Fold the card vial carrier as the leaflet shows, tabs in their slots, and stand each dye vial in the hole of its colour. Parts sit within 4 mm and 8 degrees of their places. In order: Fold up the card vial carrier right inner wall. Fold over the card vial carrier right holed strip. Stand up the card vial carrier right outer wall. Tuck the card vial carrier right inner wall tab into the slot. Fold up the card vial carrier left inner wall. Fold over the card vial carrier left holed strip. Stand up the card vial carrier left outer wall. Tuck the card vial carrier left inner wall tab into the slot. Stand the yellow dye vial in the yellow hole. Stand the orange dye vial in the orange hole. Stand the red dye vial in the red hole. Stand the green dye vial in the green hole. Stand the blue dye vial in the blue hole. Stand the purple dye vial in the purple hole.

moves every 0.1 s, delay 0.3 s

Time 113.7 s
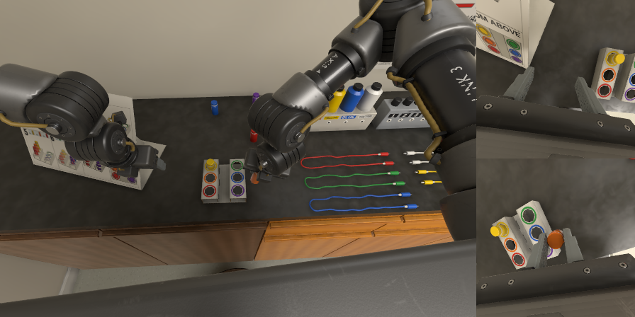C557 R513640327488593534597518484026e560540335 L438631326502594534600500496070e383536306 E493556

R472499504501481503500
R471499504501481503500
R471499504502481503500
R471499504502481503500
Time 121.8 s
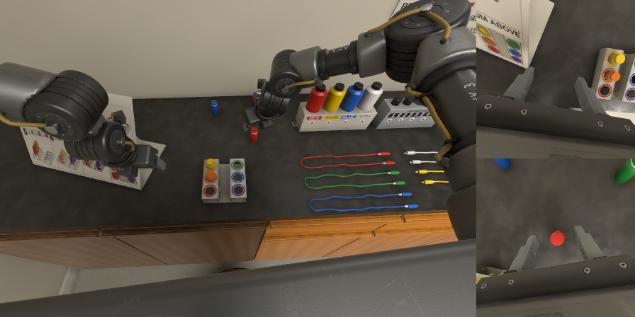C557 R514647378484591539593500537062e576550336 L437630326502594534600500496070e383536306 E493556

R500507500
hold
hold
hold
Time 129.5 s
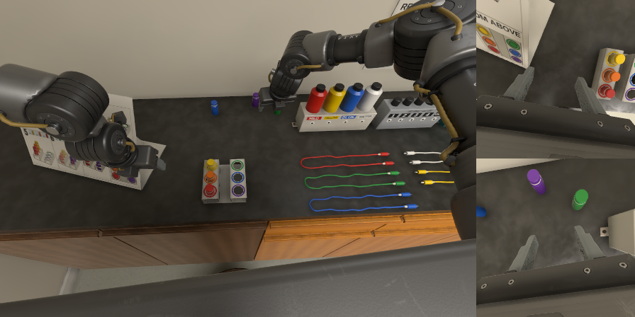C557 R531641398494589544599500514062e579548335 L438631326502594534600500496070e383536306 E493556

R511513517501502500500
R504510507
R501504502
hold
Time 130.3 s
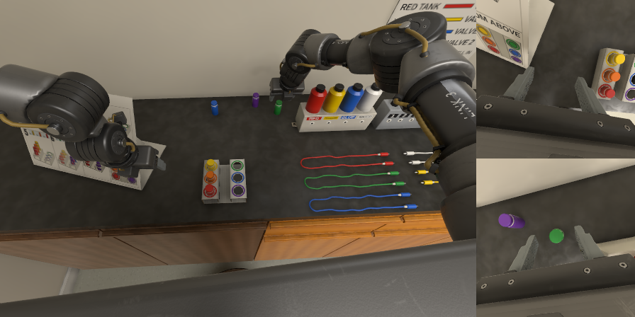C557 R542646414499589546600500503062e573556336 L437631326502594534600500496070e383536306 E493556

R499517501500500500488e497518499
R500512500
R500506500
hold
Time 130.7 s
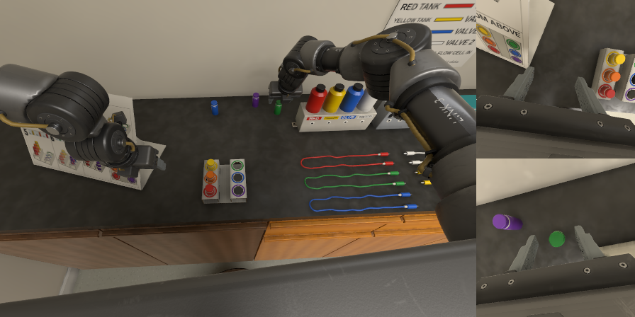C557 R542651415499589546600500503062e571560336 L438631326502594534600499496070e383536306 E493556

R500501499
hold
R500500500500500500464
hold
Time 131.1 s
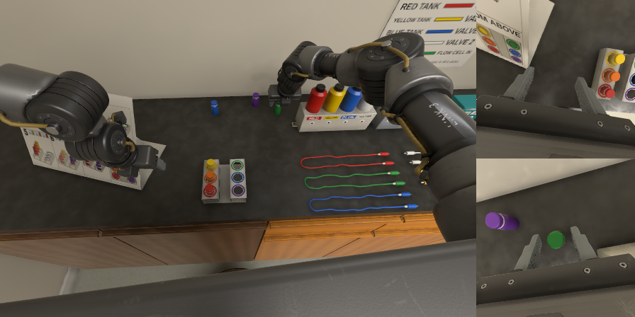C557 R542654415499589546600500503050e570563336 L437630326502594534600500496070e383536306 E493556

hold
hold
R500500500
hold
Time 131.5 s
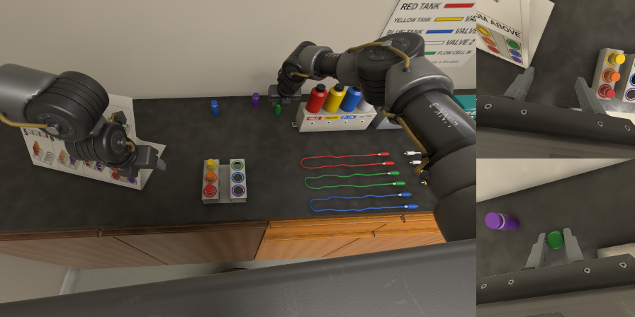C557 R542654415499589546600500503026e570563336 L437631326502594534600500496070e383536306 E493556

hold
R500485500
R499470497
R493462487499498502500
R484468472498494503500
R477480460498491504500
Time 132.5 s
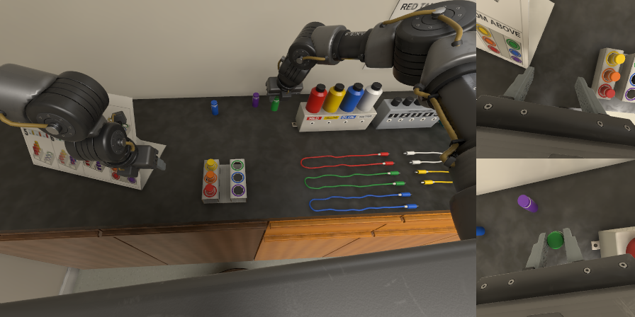C557 R535639403491589544599504512026e580551335 L438631326502594534600499496070e383536306 E493556

R470501448498489506500e509498498
R470500448498489505500
R470500447498489505500
R470500448497488505500
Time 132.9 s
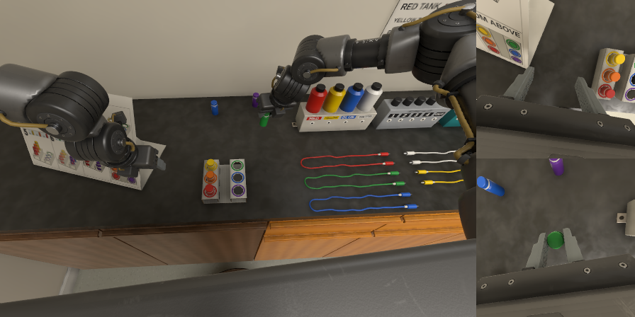C557 R523639382478589540596512527026e588549333 L437631326502594534600499496070e383536306 E493556

R471501449497489506500
R472501451498489506500
R475501455499490505500e494506503
R480505466499492503500
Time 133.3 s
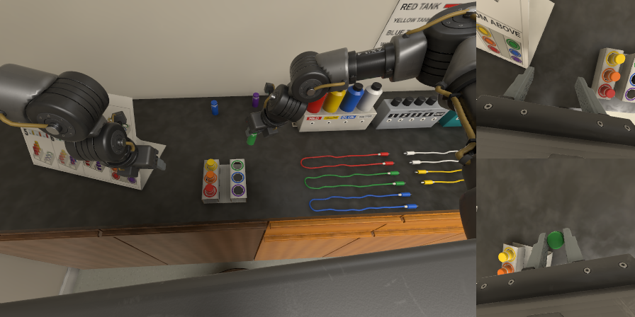C557 R510639361466588533589519541026e589550333 L437631326502594534600499496070e383536306 E493556

R487510478499495502500
R495509490499498501500
hold
hold
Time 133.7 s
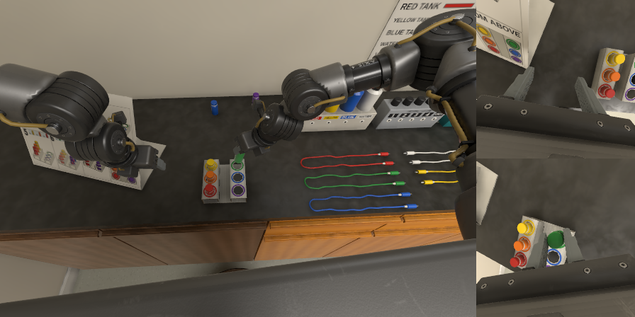C557 R501641345457586527582525551026e587553333 L437630326502594534600500496070e383536306 E493556

R500500500
hold
R499504500
R500507501
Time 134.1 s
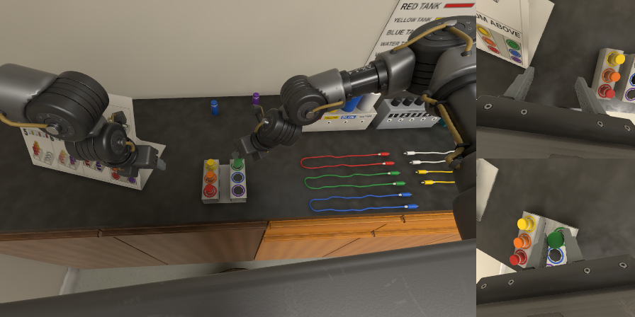C557 R500642344456586526582526552026e587555333 L437631326502594534600500496070e383536306 E493556

R502507501501500498500
R504504502503500496500
R501502500505500493500
R497503498507500489500
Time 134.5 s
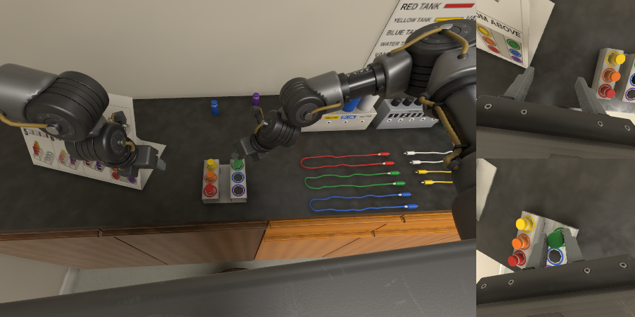C557 R500644344457586526582525552026e587557333 L438631326502594534600499496070e383536306 E493556

R494506496508500486500
R494509497508500487500
R496512498506500492500
R499514499
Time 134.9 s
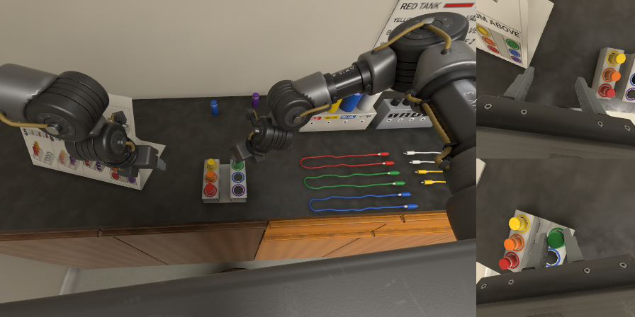C557 R500646344467588533584512553026e579555335 L437630326502594534600500496070e383536306 E493556

R501514499
R502510500
R501506500
hold
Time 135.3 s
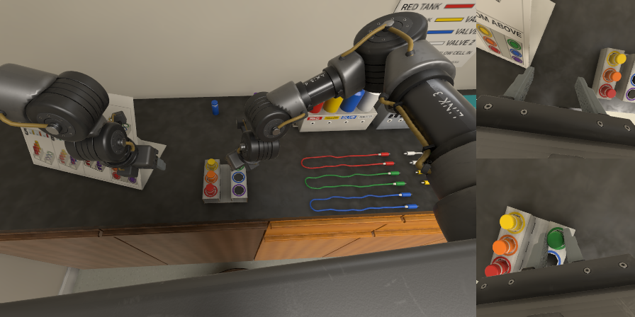C557 R499651343476589539584499554026e566556336 L438631326502594534600499496070e384536306 E493556

hold
hold
R500500500500500500518
hold
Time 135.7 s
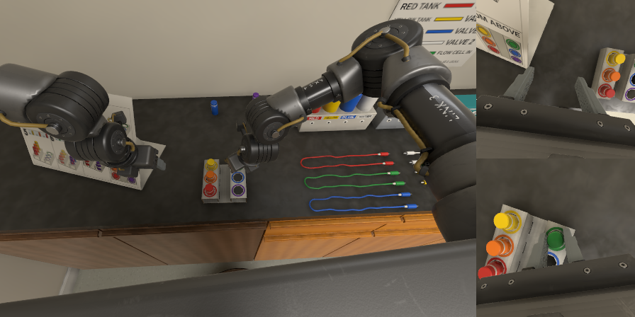C557 R499653343475589539584500554026e566558336 L438631326502594534600500496070e383536306 E493556

hold
hold
R500497500
R500486500e497483501
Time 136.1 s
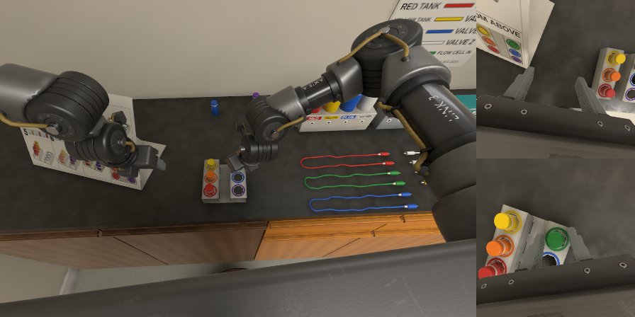C557 R498653343475589539584500554044e565558336 L437631326502594534600500496070e383536306 E493556

R500473502500501500518e497474501
R496466510e498471500
R492469522501502500500
R488481537502503501500
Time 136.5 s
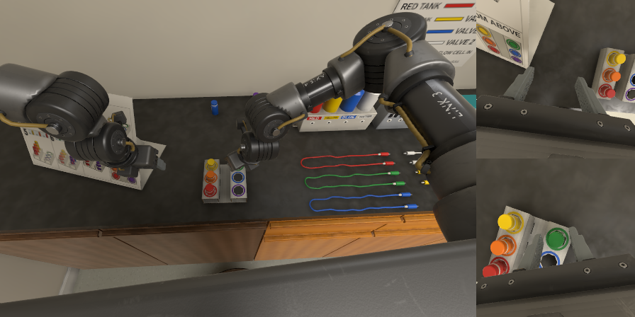C557 R498649343475589539584500554051e565556336 L437631326502594534600500496070e383536306 E493556

R485495546503503502500
R484501552503504502500
R484502552503504502500e486507501
R483501551503504502500e481506501
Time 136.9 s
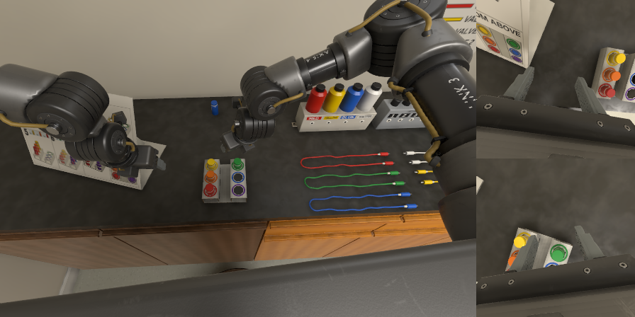C557 R495639355476588541586500551062e565547337 L438631326502594534600500496070e383536306 E493556

R482501551503504501500
R483502550503504501500
R483502552504504502500
R483502553504504502500
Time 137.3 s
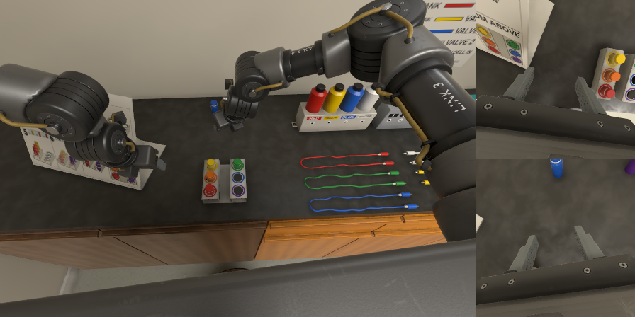C557 R488640376477586546589500546062e559550336 L437631326502594534600500496070e383536306 E493556

R484502551504504502500
R484503548504504502500
R485504543504504502500
R489508531
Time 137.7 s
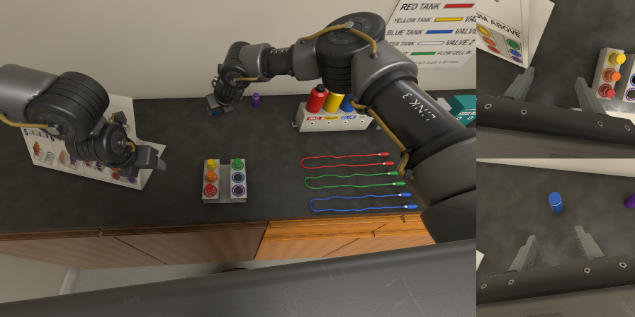C557 R481641397478584550591500541062e548555335 L437631326502594534600500496070e383536306 E493556

R493513519
R497511508
hold
R501500501
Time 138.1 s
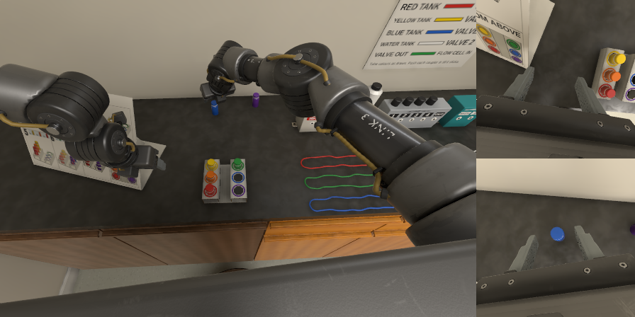C557 R477643412478581554593501537062e531565330 L438631326502594534600500496070e383536306 E493556

hold
hold
R499506502
R499512504e478520485
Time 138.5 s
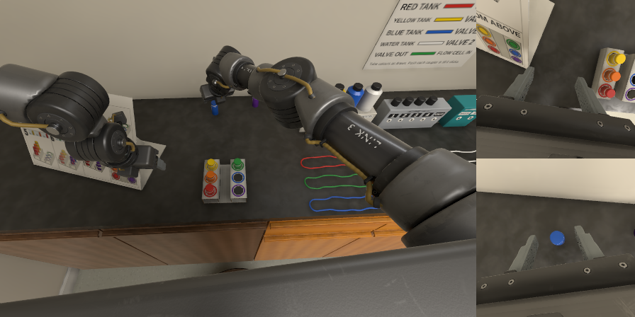C557 R476645414478581554593500537062e525569327 L437631326502594534600500496070e383536306 E493556

R498514503e479526482
R498512502e489519489
R499512499500500500488e500509497
R501508499e503501500
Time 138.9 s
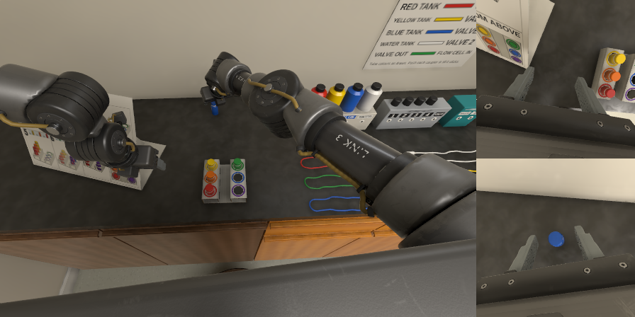C557 R476649415478581554593500537062e521573324 L437631326502594534600500496070e383536306 E493556

Re502500500
hold
hold
hold
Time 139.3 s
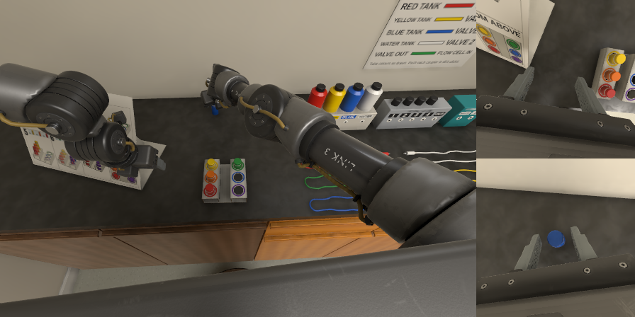C557 R476652415478581554593500537050e518578322 L437630326502594534600500496070e383536306 E493556

hold
R501500500
hold
hold
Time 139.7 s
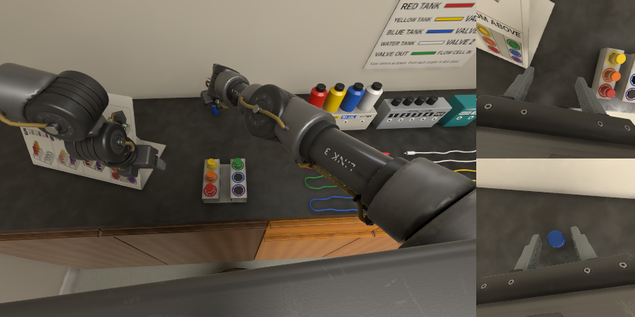C557 R476652415478581554593500537050e519578322 L438630326502594534600499496070e383536306 E493556

R500500499500500500464
hold
R500499500
hold
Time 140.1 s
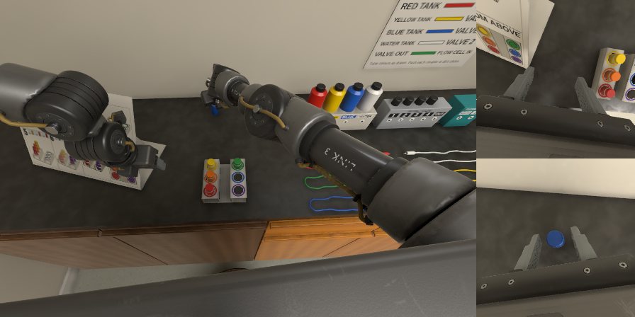C557 R476652415478581554593500537050e519578322 L437630326502594534600500496070e383536306 E493556

hold
hold
hold
hold
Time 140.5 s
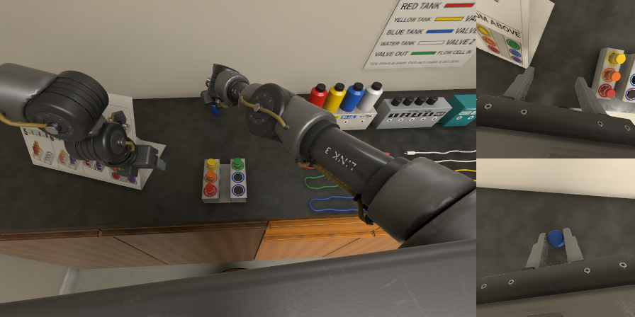C557 R476652415478581554593500537026e519578322 L438630326502594534600499496070e383536306 E493556

R500491500e498497499
R501482500e505483507
R502475499
R502466495
R503459490
R507465478499499502500e552465523
R510479466498497503500e560482519
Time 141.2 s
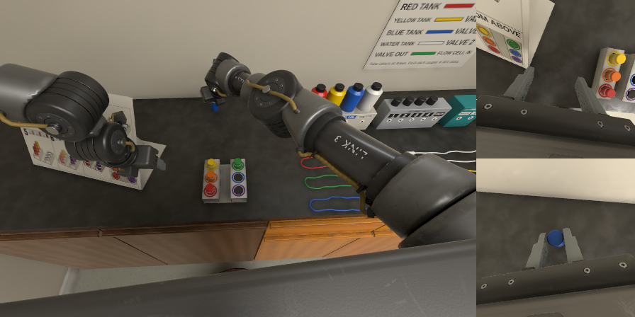C557 R476647415478581555593500537026e522572325 L438631326502594534600499496070e383536306 E493556

R514489458497496504500
R516496453497495504500
R516501449497495504500
R516503447497495505500
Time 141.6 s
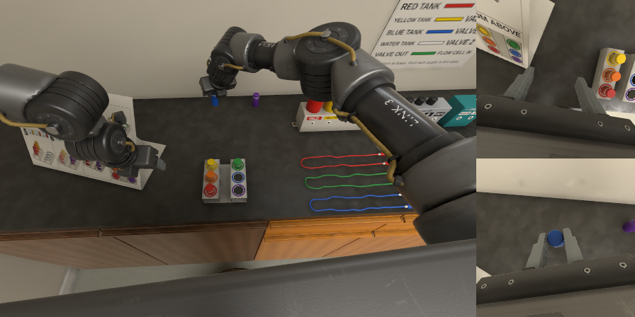C557 R478633407476581554592502538026e542557334 L438630326502594534600499496070e383536306 E493556

R516502447496496505500
R517503447496496504500
R517503447496496504500
R517504446496495504500e532501496
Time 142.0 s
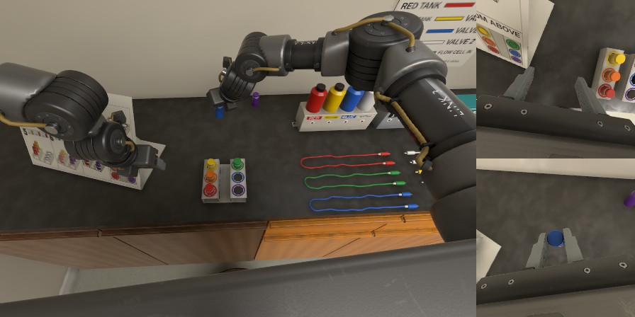C557 R484631387467580550589509544026e563555336 L437630326502594534600499496070e383536306 E493556

R516503448497495504500
R516503448497496504500
R517504446496496504500
R517503447496496503500
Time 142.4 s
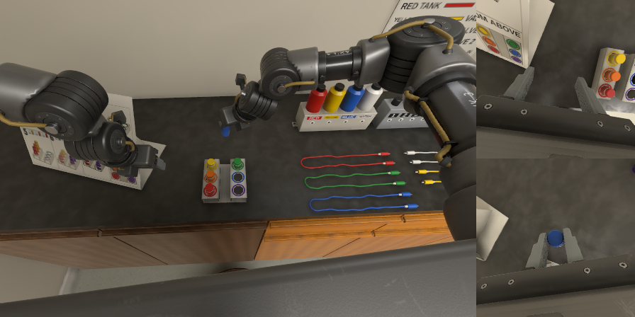C557 R491631365460580545586516549026e578556335 L437630326502594534600499496070e383536306 E493556

R515507451497496503500
R512514459497497503500e515516494
R508521472497498502500
R504524487
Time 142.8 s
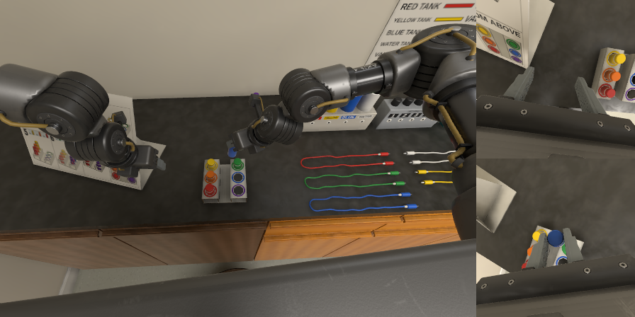C557 R497632344452579540581522554026e589558333 L437631326502594534600499496070e383536306 E493556

R502519497
R501510500500500500500 L500500500
hold
hold
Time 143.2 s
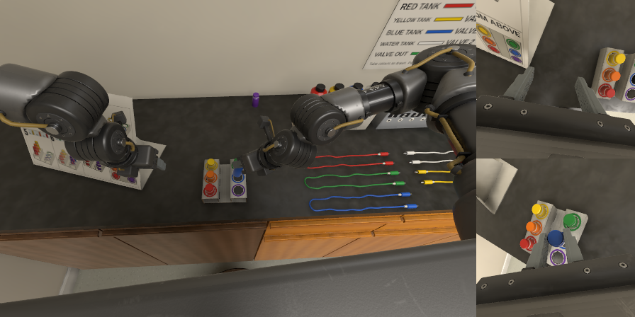C557 R500638333449578536579526556026e594566331 L437630326502594534600499496070e383536306 E493556

hold
R500504499
R500507500
R501506501501499498500
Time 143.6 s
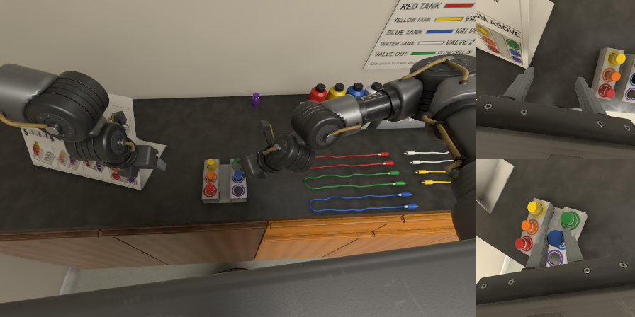C557 R501641333449578536579526556026e595569330 L438631326502594534600500496070e383536306 E493556

R502503502503500496500
R500503499505500493500
R497504497508500489500
R494506496509500487500
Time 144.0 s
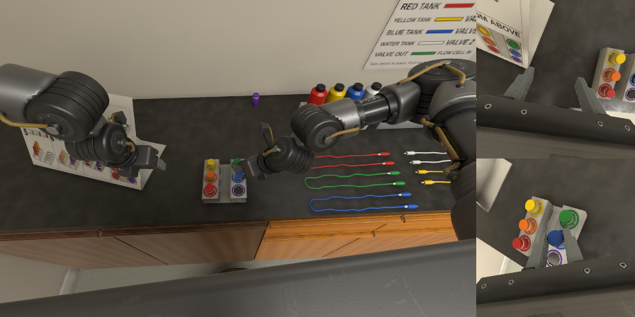C557 R501643332450579536579525556026e594570329 L438631326502594534600500496070e383536306 E493556

R493508497509500487500
R496512498506500492500
R499515499
R502514499e498511498
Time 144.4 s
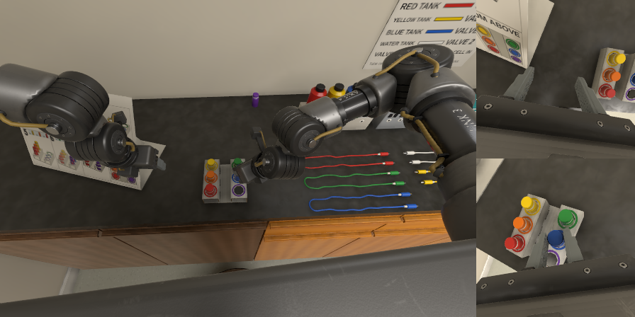C557 R500645332460581543581509558026e579566334 L437630326502594534600500496070e383536306 E493556

R502510500e500507498
R501505500500500500500e501504498
hold
hold
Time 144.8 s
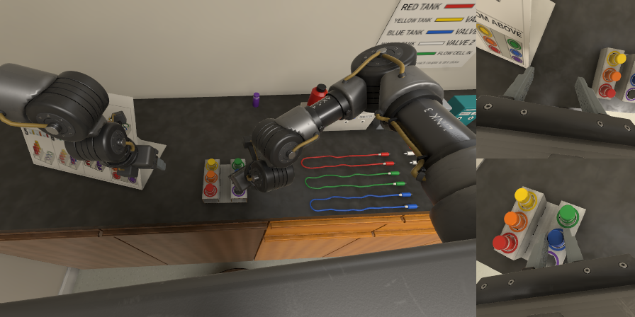C557 R499650331466581547581500558026e569567335 L438630326502594534600499496070e383535306 E493556

hold
R501500500500500500518
hold
R500500500
